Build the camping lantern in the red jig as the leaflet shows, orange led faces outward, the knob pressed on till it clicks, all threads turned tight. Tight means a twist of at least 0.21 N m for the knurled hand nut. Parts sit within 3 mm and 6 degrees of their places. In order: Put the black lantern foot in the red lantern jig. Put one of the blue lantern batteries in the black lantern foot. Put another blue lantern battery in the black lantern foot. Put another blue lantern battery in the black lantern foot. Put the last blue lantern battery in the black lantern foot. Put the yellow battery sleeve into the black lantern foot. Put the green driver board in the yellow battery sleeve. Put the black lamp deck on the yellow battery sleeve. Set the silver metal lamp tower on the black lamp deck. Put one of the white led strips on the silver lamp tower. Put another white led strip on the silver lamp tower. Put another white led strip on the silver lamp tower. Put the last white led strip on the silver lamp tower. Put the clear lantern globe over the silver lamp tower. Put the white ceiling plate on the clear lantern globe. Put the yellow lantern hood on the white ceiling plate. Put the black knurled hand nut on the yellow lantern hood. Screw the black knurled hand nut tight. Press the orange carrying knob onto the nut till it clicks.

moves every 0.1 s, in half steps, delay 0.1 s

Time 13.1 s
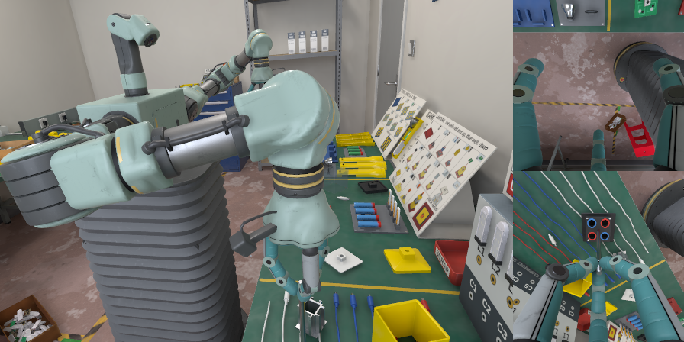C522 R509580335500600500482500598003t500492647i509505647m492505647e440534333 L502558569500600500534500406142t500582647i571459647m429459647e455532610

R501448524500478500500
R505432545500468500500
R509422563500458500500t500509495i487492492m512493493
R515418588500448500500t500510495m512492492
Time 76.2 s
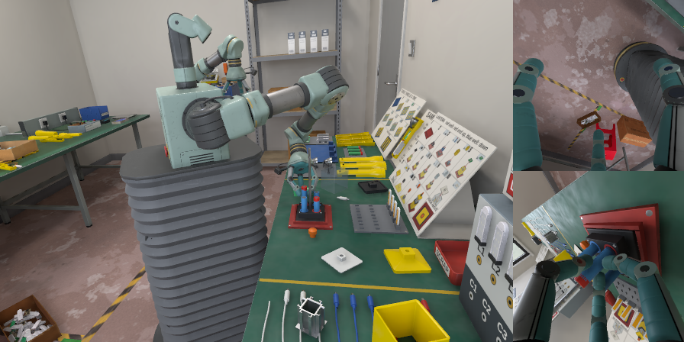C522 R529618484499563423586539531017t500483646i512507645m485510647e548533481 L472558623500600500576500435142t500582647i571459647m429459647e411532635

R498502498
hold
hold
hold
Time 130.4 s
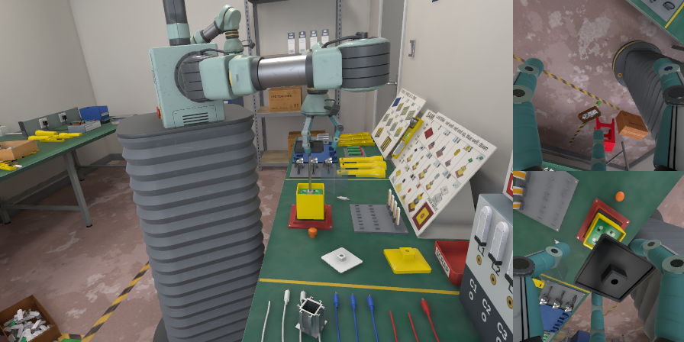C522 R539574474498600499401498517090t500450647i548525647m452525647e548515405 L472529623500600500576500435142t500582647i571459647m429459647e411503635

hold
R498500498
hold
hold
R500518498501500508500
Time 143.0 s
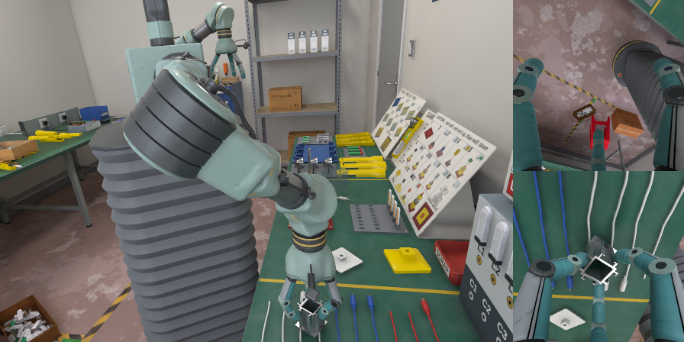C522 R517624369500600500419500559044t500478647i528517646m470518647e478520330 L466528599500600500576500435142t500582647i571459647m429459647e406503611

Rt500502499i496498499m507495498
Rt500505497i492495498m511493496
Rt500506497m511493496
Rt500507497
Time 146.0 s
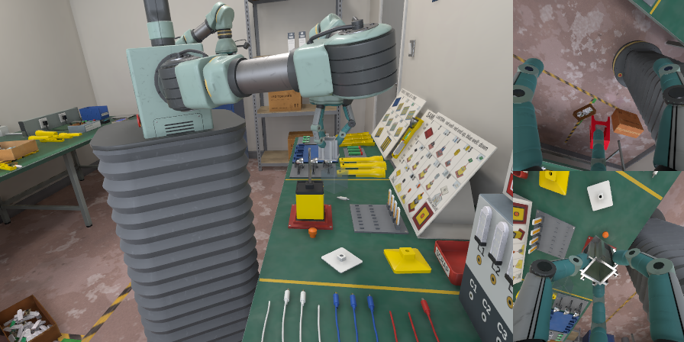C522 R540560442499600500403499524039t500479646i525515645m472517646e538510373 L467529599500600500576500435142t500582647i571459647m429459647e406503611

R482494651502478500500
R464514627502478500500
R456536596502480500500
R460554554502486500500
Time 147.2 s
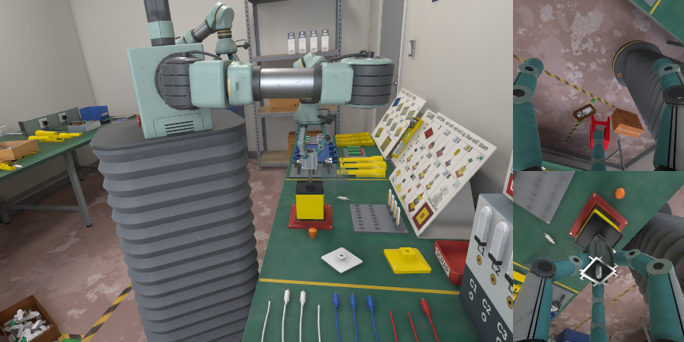C522 R533581475498600500400498506040t500479646i525515645m471516647e550524406 L466529599500600500576500435142t500582647i571459647m429459647e405503611

R498552496
R498534496
hold
hold
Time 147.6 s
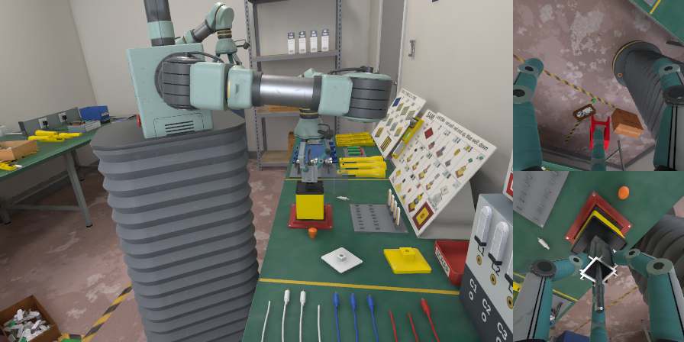C522 R533591475499600500400499506039t500479646i525515645m471516647e550530406 L466529599500600500576500435142t500582647i571459647m429459647e405503611

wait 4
R498496496
hold
hold
hold
R498498498
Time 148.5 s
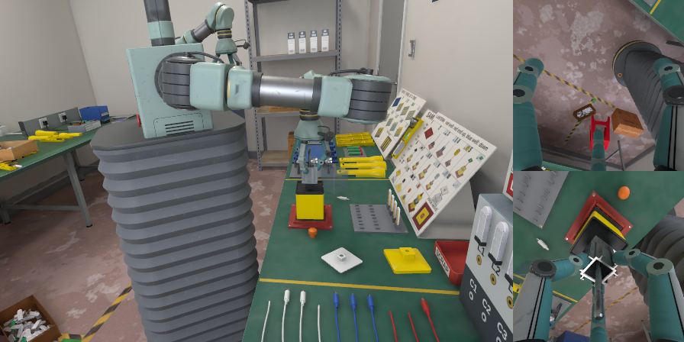C522 R533591474499600500400499506039t500479646i525515645m471516647e550531406 L466529599500600500576500435142t500582647i571459647m429459647e405503611

R496502496502494500500
R496506496502490500500
R496510496502490500500
R498512498
R498514498
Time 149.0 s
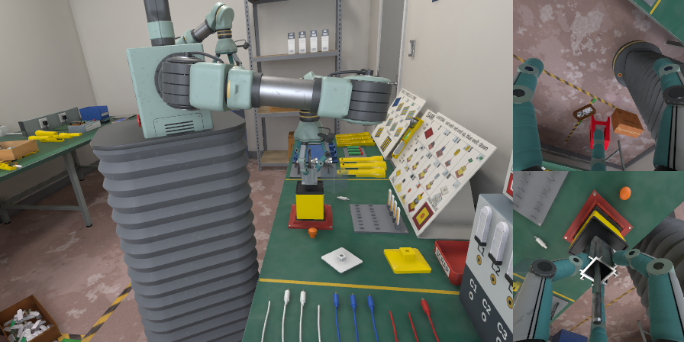C522 R533592474499600501400498502039t500479646i525515645m471516647e550531405 L466529599500600500576500435142t500582647i571459647m429459647e405503611

R498514498
R498512498
R498512498
R498512498
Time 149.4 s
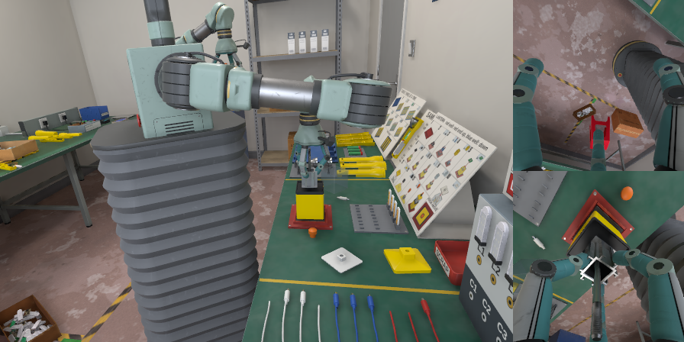C522 R533595474499600501400499501039t500479646i525515645m471516647e549533405 L466529599500600500576500435142t500582647i571459647m429459647e405503611

R498512498
R498510498
hold
hold
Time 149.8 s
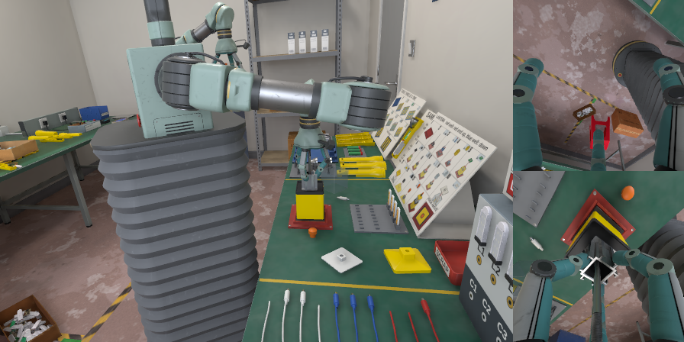C522 R533597474498600501400498501039t500479646i525515645m471516647e549534405 L466529599500600500576500435142t500582647i571459647m429459647e405503611

R498498498
hold
hold
hold
R498498498
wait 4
Rt500503499i498499500m505497499
Rt500499500i499500500m501500500
Rt500498500i501501500m499501500
Rt500497500i502501500m498501500
Rt500496500i504502500m497502500
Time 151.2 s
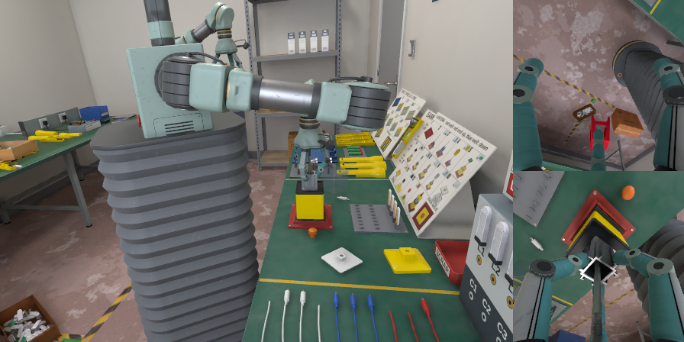C522 R533597474499600501400498501042t500477646i526515646m471517647e549534405 L466529599500600500576500435142t500582647i571459647m429459647e405503611

Rt500487500i508504500m493504500
Rt500484500m495503500
Rt500484500i503502501m499501500
Rt500495500i500500501m503498500
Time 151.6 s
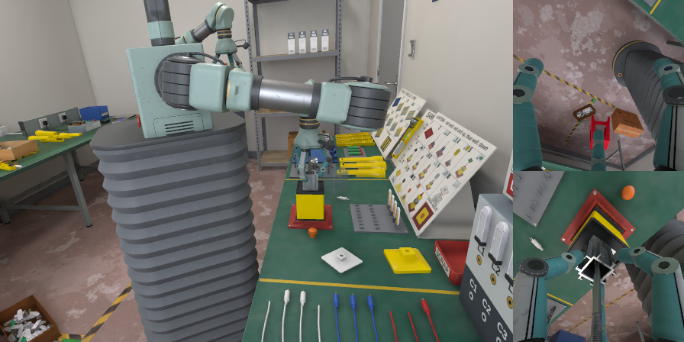C522 R533597475499600501400498501058t500466646i532519646m465520647e549534405 L466529599500600500576500435142t500582647i571459647m429459647e405503611

Rt500501500m503498500
hold
Rt500502500
hold
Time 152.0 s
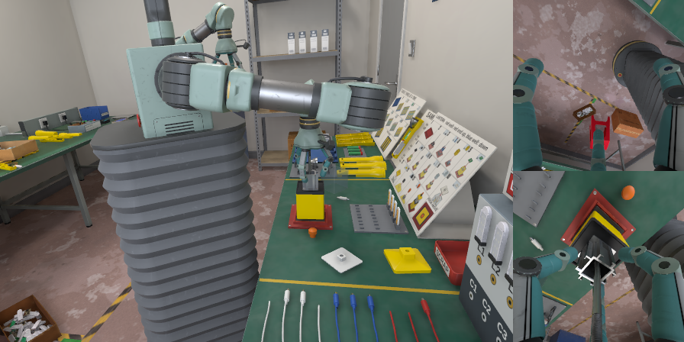C522 R533597474498600501400498501059t500462646i532519647m468519647e549534405 L466529599500600500576500435142t500582647i571459647m429459647e405503611

hold
R498476496
R498450496
R498416496
R498394498t500504500i496498500m504498500
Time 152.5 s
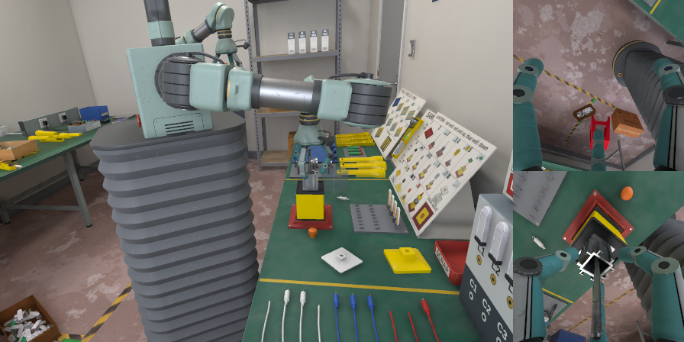C522 R533594474499600501400499501058t500463646i532519647m468519647e549533405 L466529599500600500576500435142t500582647i571459647m429459647e405503611

R502380496500504500500i496497500m505497500
R513380491500514500500t500508500i493496500m508495500
R547408477500536500500t500511500i490494500m511494500
R583446461498560500500t500511500i490494500m511494500
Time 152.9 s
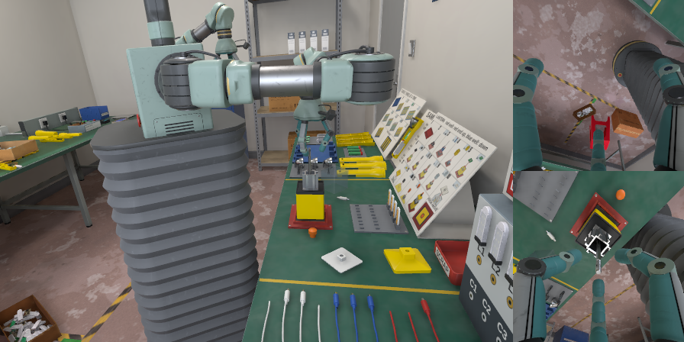C522 R534574474499600501400499505046t500469646i527516647m474515647e550521405 L466529599500600500576500435142t500582647i571459647m429459647e405503611

R616486446498572500500t500512500i489494500m511494500
R635514438498576500500t500505500i495497500m505497499
R642534435500572500500t500505500i495497500m504497499
R640546434500570500500t500502499i497498498m504498498
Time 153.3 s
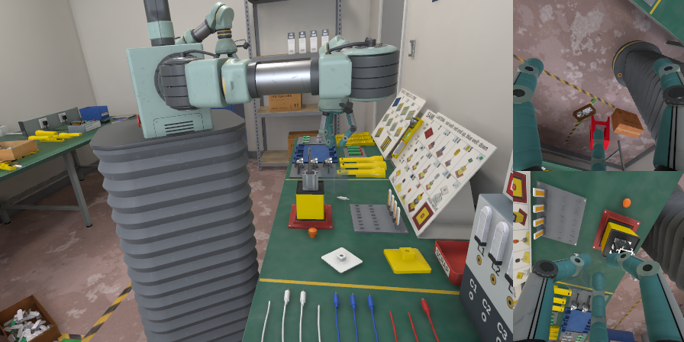C522 R553571466499600501410499544022t500480646i517510647m484509647e549518396 L466528599500600500576500435142t500582647i571459647m429459647e406503611

R636558436498566498500t500505498i493496497m507496497
R629568437498564498500t500501500i498499500m501500500
R623584443498564498500t500503499i496498498m503498498
R612596446498562498500t500499502i502501502m497502502
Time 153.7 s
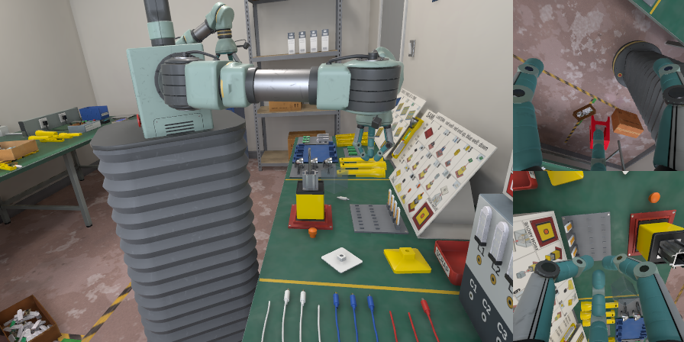C522 R576581456499600501433499574013t500484646i512507645m488507645e547523392 L466529599500600500576500435142t500582647i571459647m429459647e405503611

R591608457498558498500t500501500i499499500m501499500
R568612467498550496500t500498501i503502502m497502502
R540596482498534496500t500499500m498501501
R519574490500520496500t500500501i502501501
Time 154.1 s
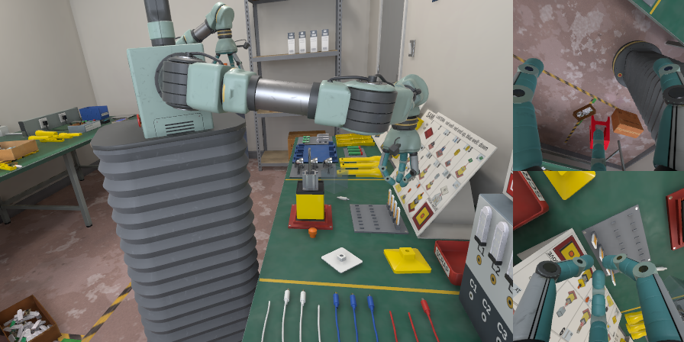C522 R591599449499600500461500592015t500484646i513507646m487507646e547533394 L467529599500600500576500435142t500582647i571459647m429459647e405503611

R506542497
R500518498500504498500
hold
hold
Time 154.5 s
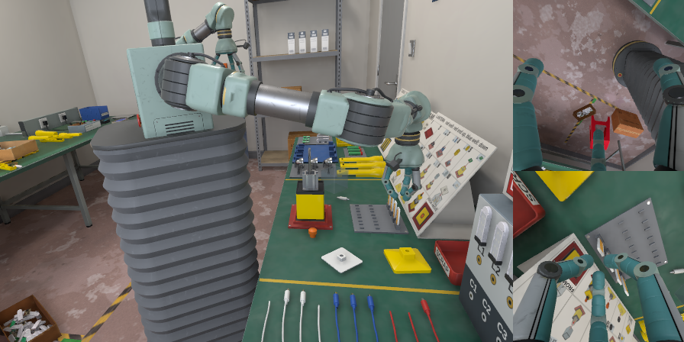C522 R593607448500600500466500594017t500484647i514508647m486508646e546538396 L466529599500600500576500435142t500582647i571459647m429459647e405503611

hold
R498514500
R498532502
R496548502
R496552500
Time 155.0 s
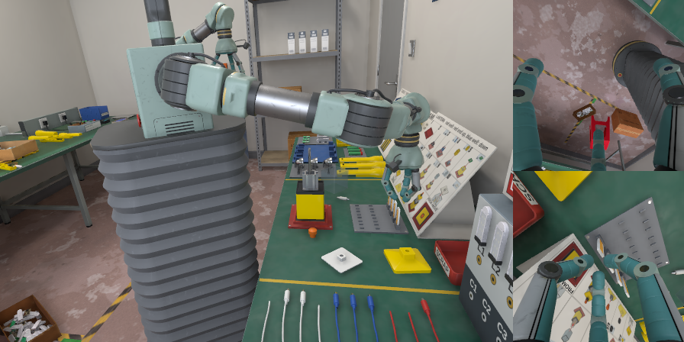C522 R593609449500600500467501594017t500484647i514508647m486508647e546540397 L466529599500600500576500435142t500582647i571459647m429459647e405503611

R496546500502498500500
R498536498
R498522498
R498510498500500500500
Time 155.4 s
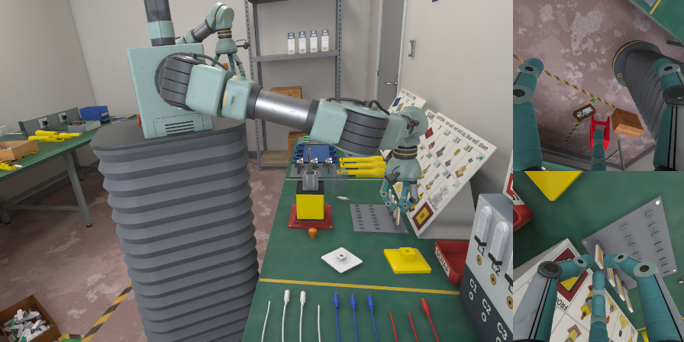C522 R593616449500600500466500594017t500484647i514508647m486508647e545544398 L467529599500600500576500435142t500582647i571459647m429459647e405503611

hold
R498498498t500505500i496498500m503498500
Rt500506500i495497500m504498500
Rt500506500m504497500
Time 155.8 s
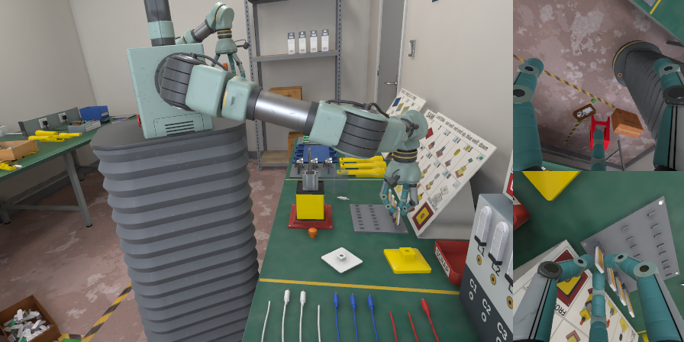C522 R593619449500600500466500594016t500485647i514508647m486508647e545545399 L466529599500600500576500435142t500582647i571459647m429459647e405503611

Rt500506500i495497500m504497500
Rt500501499i499499499m504497500
Rm505497500
Rt500504498i496497498m502499499
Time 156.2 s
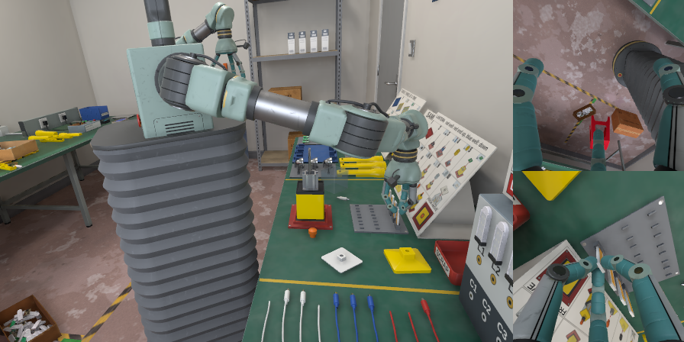C522 R593618449500600500466500594006t500490648i510506648m490505647e545545399 L466529599500600500576500435142t500582647i571459647m429459647e405503611

Rt500508497i491495496m505498497
Rt500511496i487493493m508497494
Rt500509496i487492493m509496494
hold
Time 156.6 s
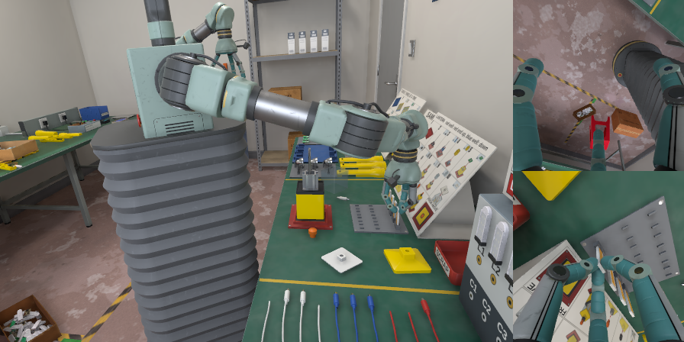C522 R593618449500600500466500594003t500492647i510506647m492504647e545545399 L466529599500600500576500435142t500582647i571459647m429459647e405503611

R498492498i489491494
R498484498
R498474498
R498468498
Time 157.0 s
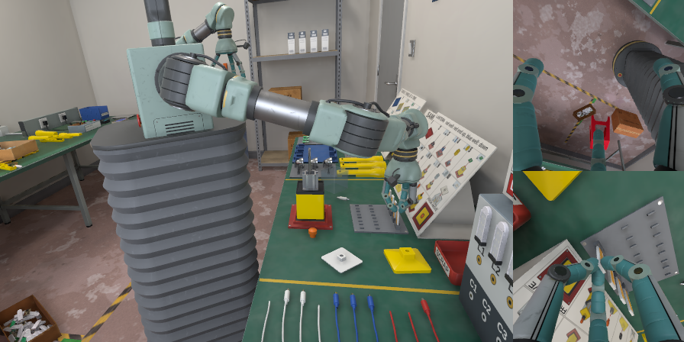C522 R593617449500600500466500594002t500493646i510506648m493504646e545545399 L467529599500600500576500435142t500582647i571459647m429459647e405503611

R498466498
R498466498i489491493m508498496
R498476498
hold
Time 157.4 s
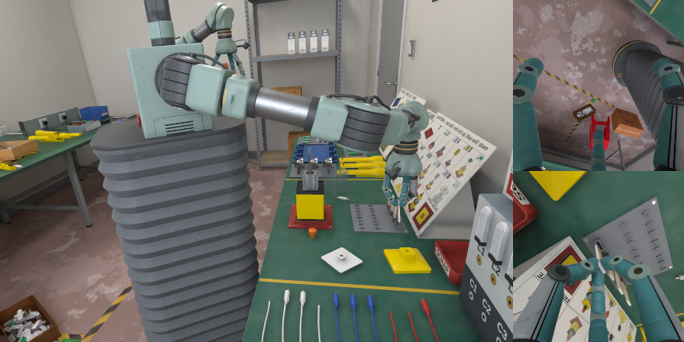C522 R593612449500600500466500594002t500493646i510506648m493504646e546542398 L466529599500600500576500435142t500582647i571459647m429459647e405503611

hold
hold
R491476491500494500500
R484452482500486500500t501507497i489490492
R467418472500472498500
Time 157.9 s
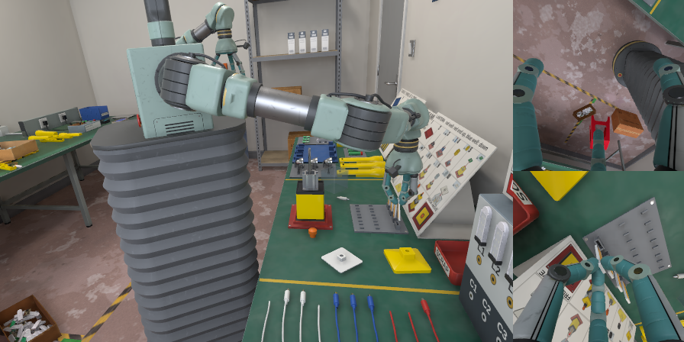C522 R593611449500600500465500594002t500493646i510506648m493504646e546541397 L467529599500600500576500435142t500582647i571459647m429459647e405503611

R447398466500460496500
R423386472498446496500
R401386481498438496500
R384394498496430496500t501507496m508499496
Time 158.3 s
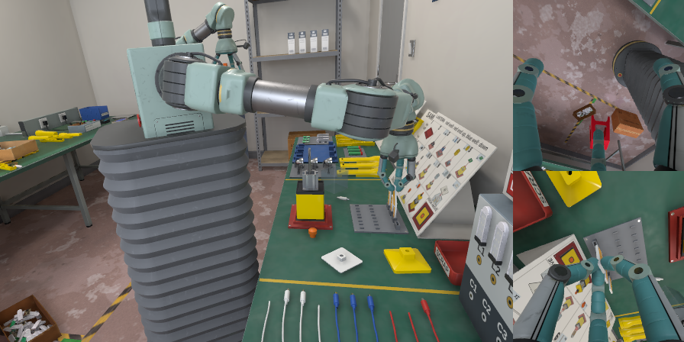C522 R586596444502600500447501585002t500493647i510506647m493504646e544532386 L467529599500600500576500435142t500582647i571459647m429459647e405503611

R372404511496424496500
R363418526494420497500
R357430537494418497500
R356444549492416497500
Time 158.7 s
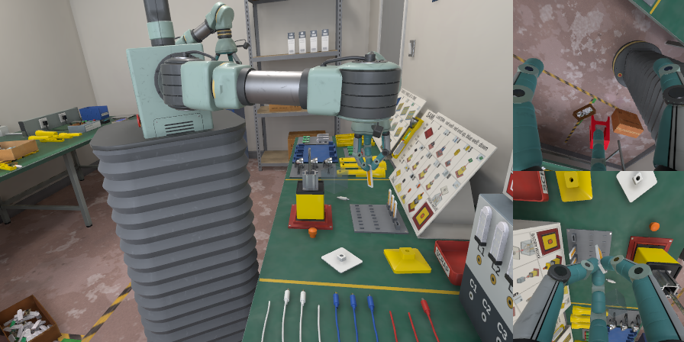C522 R566580445506600500418505556001t500493646i510506647m493504646e542522378 L466528599500600500576500435142t500582647i571459647m429459647e405503611

R359456559492414495500t501507497i488489492m507499497
R368472572492412495500
R382486584490412497500
R412506589490418497500
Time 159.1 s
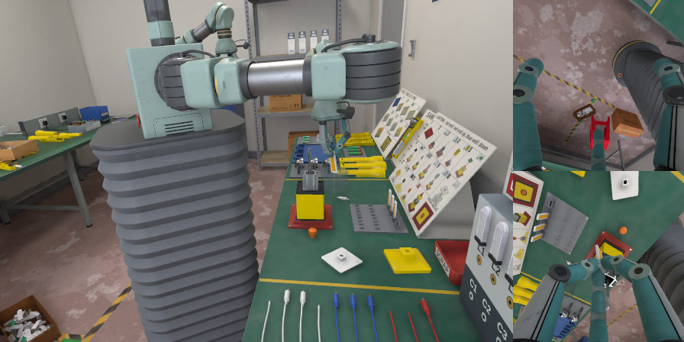C522 R543572454510600499401510511002t500493647i510506647m493504646e545516385 L466528599500600500576500435142t500582647i571459647m429459647e405503611

R441526586492430497500
R469540563496452498500
R486544533498474500500
R495532510
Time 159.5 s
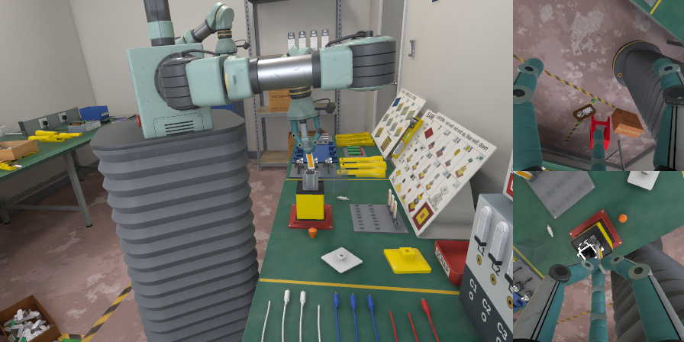C522 R532574467512599498405511472002t500493647i510506647m493504646e550515405 L466529599500600500576500435142t500582647i571459647m429459647e406503611

Rt501507496m507500497
hold
hold
hold
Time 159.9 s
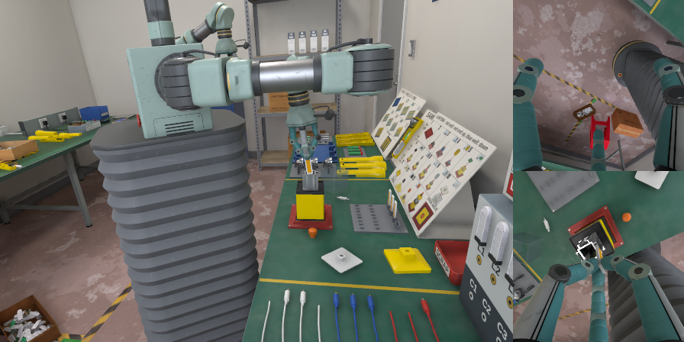C522 R531579470512599498407511465002t500493647i510506647m493504646e551517407 L466528599500600500576500435142t500582647i571459647m429459647e406503611

hold
hold
R500500496500498500500
R502502496500492500500
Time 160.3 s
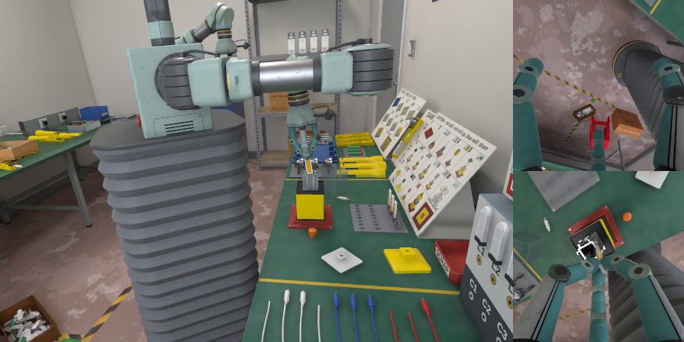C522 R531579470512599498407511465002t500493646i510506647m493504646e551517407 L466529599500600500576500435142t500582647i571459647m429459647e405503611

R504504496500490500500
R500504498
R498504498
R494504499
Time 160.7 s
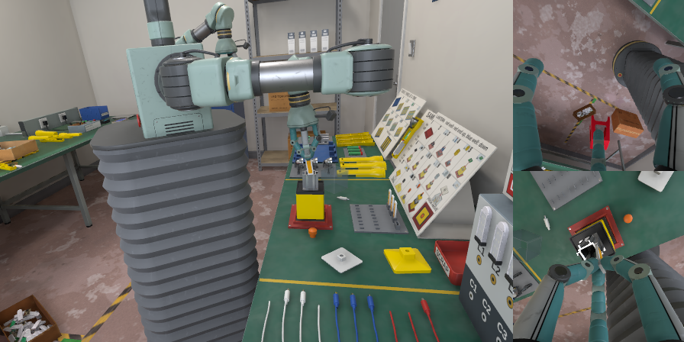C522 R531580470512599499409511461002t500493646i510506647m493504646e551517406 L466529599500600500576500435142t500582647i571459647m429459647e405503611

R494506499
R498506500500500502500
R502508498502500504500t501506497m507501498
R506510499501500508500
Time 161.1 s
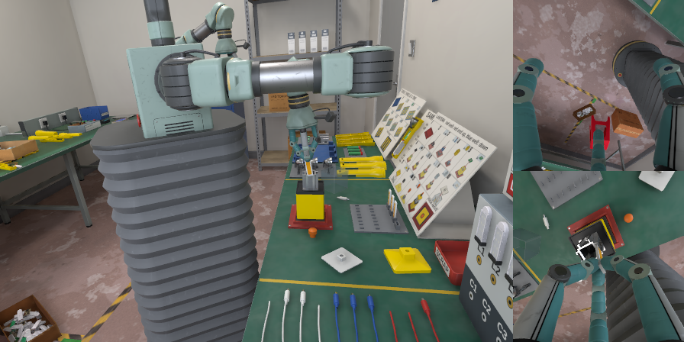C522 R531581471512599499409510460002t500493646i510506647m493504646e551518407 L466529599500600500576500435142t500582647i571459647m429459647e405503611

R506510499501500508500
R506510501501500508500
R506510501501500508500
R504512500501500508500
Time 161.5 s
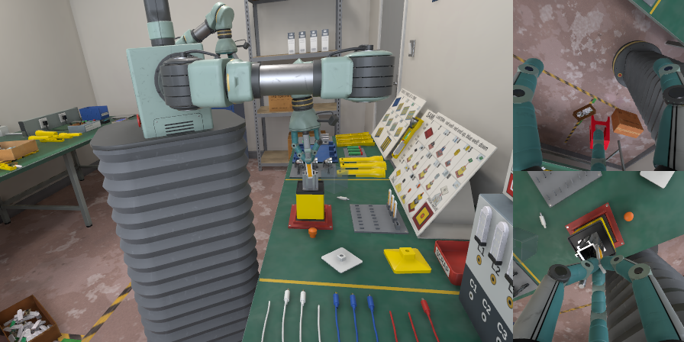C522 R532583471507600499408506460002t500493647i510506647m493504646e550520405 L466529599500600500576500435142t500582647i571459647m429459647e405503611

R504512500501500508500
R504510500501500508500
R504510498501500506500
R502512498
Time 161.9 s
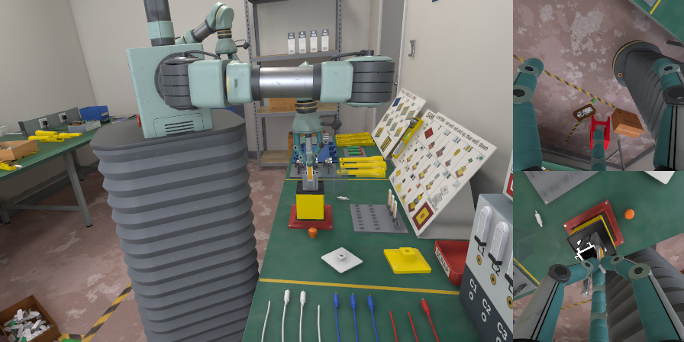C522 R532585471502600499408502460002t500493647i510506647m493504646e550523404 L466529599500600500576500435142t500582647i571459647m429459647e405503611

R500512498502500502500
R500512498
R500512498
R498512498
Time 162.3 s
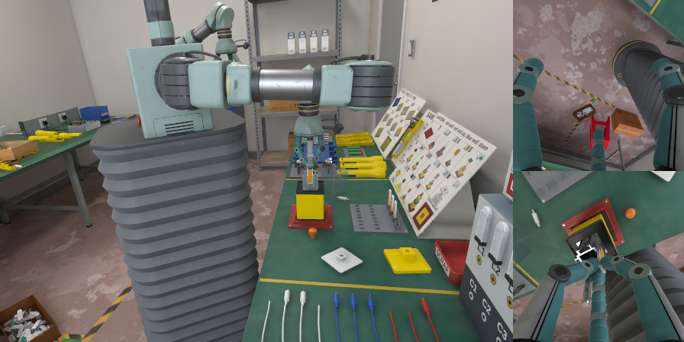C522 R533588472500600500408500460002t500493647i510506647m493504646e550525404 L466529599500600500576500435142t500582647i571459647m429459647e405503611

R498514498
R498514498
R498514498
R498512498
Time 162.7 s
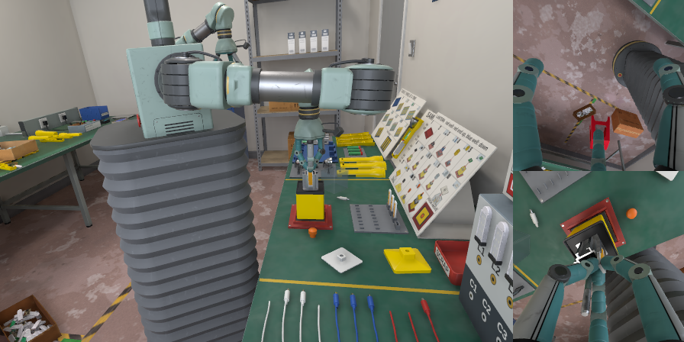C522 R533590472500600500408500461002t500493647i510506647m493504646e550526403 L466529599500600500576500435142t500582647i571459647m429459647e405503611

R498510498
hold
hold
R498498498
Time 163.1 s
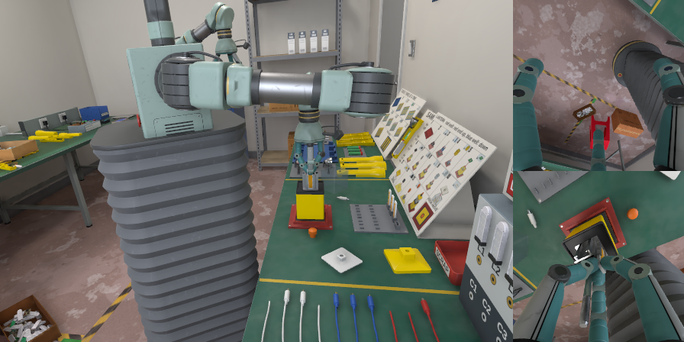C522 R533592472500600500408500461002t500493647i510506647m493504646e550527404 L466529599500600500576500435142t500582647i571459647m429459647e405503611

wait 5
Rt501504498i492492495m505501498
Rt500501500i498498499m501500500
Rt500499500i501501500m499501500
Rt500498500i502501500m498502500
Rt500496500i503501500m497502500
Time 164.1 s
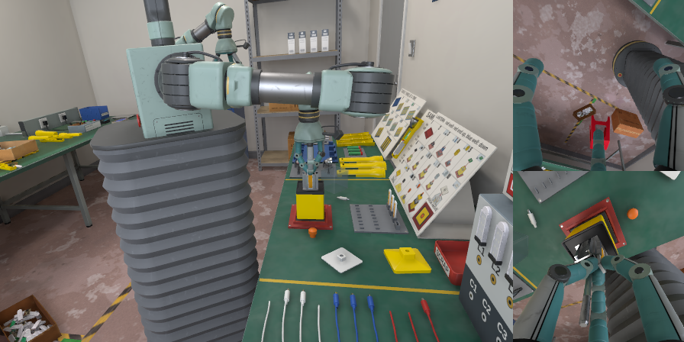C522 R533592472500600500408500460004t500492647i511507648m492504647e550527404 L466529599500600500576500435142t500582647i571459647m429459647e405503611

Rt500494500i503502500m495503500
Ri503501499
Ri500500499
Ri499499499
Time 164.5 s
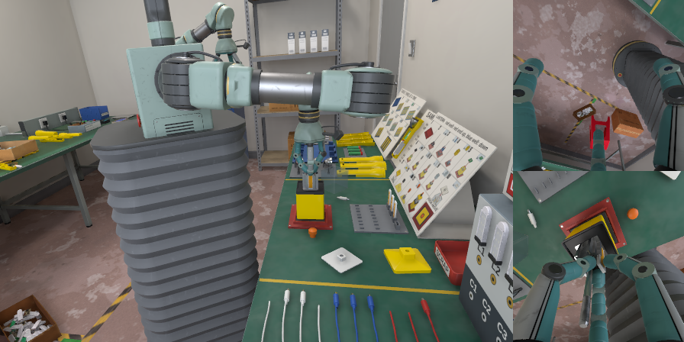C522 R533592472500600500408500460013t500487647i514508648m488507646e550527404 L466529599500600500576500435142t500582647i571459647m429459647e405503611

hold
hold
hold
R498474496
R498446496
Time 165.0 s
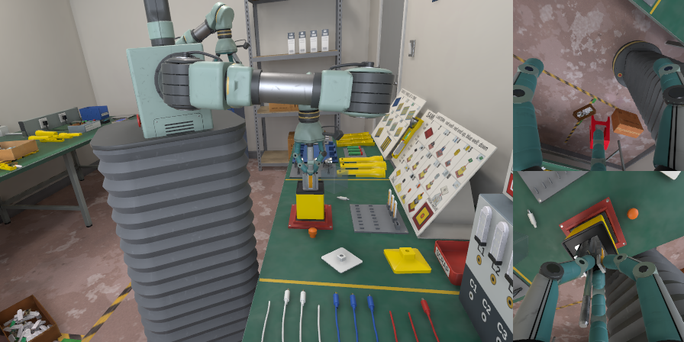C522 R533592472500600500408500460014t500486647i513508647m487508647e550528404 L466529599500600500576500435142t500582647i571459647m429459647e405503611

R500410498
R500392498500502500500t500498500i501500500m499500500
R511388495500516500500
R523400490500534500500i501501500m499501500
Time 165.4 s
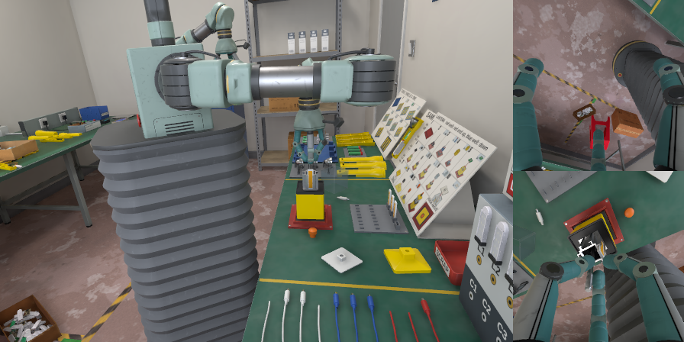C522 R533581472501600500408501461014t500485647i513508647m487508647e550520403 L466529599500600500576500435142t500582647i571459647m429459647e405503611

R554434484500558502500
R583468479500574502500
R611500474500586500500
R628520469500590500500
